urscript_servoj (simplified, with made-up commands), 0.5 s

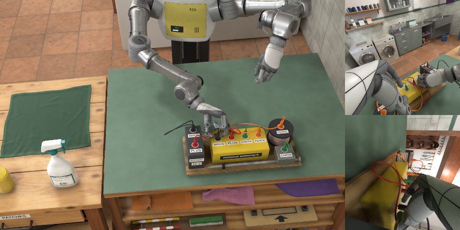R joints 94 13 -79 56 83 -20 -53, 857 221 99, 82 22 -54, -22 97 7, 13, tips 16 29 122, 18 70 124, 7 47 80, -11 43 72. L joints 103 81 -74 89 106 -66 41, 704 352 295, 1 -38 -93, -100 0 0, 11, tips 16 -31 122, 18 -70 124, 7 -47 80, -11 -43 71. Torso joints 558. Base. Camera 1958 244 1459, -66 -12 -74, -14 99 -4
right: servoj([1.6381, 0.2332, -1.3711, 0.9690, 1.4508, -0.3404, -0.9202])
right: rq_move(223)
right: set_thumb([0.016, 0.029, 0.122])
right: set_index([0.018, 0.070, 0.124])
right: set_middle([0.007, 0.047, 0.080])
right: set_ring([-0.011, 0.043, 0.072])
left: servoj([1.7972, 1.4151, -1.2952, 1.5507, 1.8543, -1.1584, 0.7224])
left: rq_move(227)
left: set_thumb([0.016, -0.031, 0.122])
left: set_index([0.018, -0.070, 0.124])
left: set_middle([0.007, -0.047, 0.080])
left: set_ring([-0.011, -0.043, 0.071])
set_torso([0.558])
set_base([0.000, 0.000, 0.0000])

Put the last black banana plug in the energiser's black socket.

right: servoj([1.6512, 0.2169, -1.3386, 0.9218, 1.5229, -0.3687, -1.0085])
right: rq_move(229)
right: set_thumb([0.017, 0.031, 0.122])
right: set_index([0.018, 0.070, 0.123])
left: rq_move(229)
set_base([0.000, 0.000, -0.0002])
